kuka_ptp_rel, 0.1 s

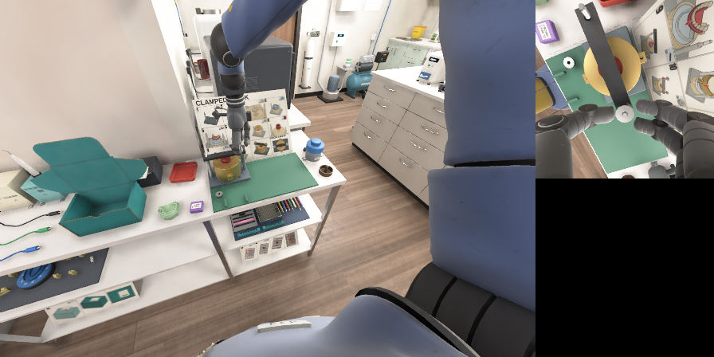R joints 138 14 -143 109 -41 32 -161, 735 -90 137, 0 0 -100, 93 -37 0, 28, tips 0 -26 159, 15 25 160, -15 25 160. Torso joints 600. Camera 135 -27 559, 68 -20 -71, -28 -96 0

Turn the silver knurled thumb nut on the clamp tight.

PTP_REL {A1 -0.35, A2 0.38, A3 0.55, A4 -0.04, A5 -0.70, A6 -0.18, A7 0.20}
GRIP(18.1)
